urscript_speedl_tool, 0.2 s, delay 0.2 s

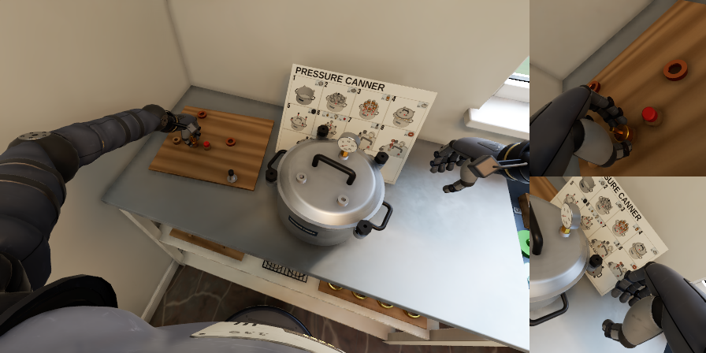R 380 452 293, 0 100 0, -7 0 100, 34, tips 16 22 124, 21 71 125, 4 72 125, -13 72 121, -28 74 109. L -258 688 609, 0 100 0, -31 0 -95, 21, tips 15 -27 125, 23 -63 126, 6 -63 126, -10 -40 66, -21 -39 60. Base. Head 12 57. Camera 729, 0 84 55, 100 0 0

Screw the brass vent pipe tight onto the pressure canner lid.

speedl(in_tool([0.000, 0.000, 0.000, 0.00, 0.00, 0.00]), a=5) # right
rq_move(164) # right
set_thumb([0.000, 0.000, 0.000]) # right
set_index([0.000, 0.000, 0.000]) # right
set_middle([0.000, 0.000, 0.000]) # right
set_ring([0.000, 0.000, 0.000]) # right
set_little([0.000, 0.000, 0.000]) # right
speedl(in_tool([0.000, 0.000, -0.024, 0.00, 0.00, 0.00]), a=5) # left
rq_move(244) # left
set_thumb([0.005, -0.025, -0.006]) # left
set_index([0.000, 0.015, -0.002]) # left
set_middle([0.000, 0.010, -0.001]) # left
set_ring([0.000, 0.000, -0.006]) # left
set_little([0.000, -0.005, -0.006]) # left
set_base([0.000, 0.000, 0.00])
set_head([0.00, 0.00])
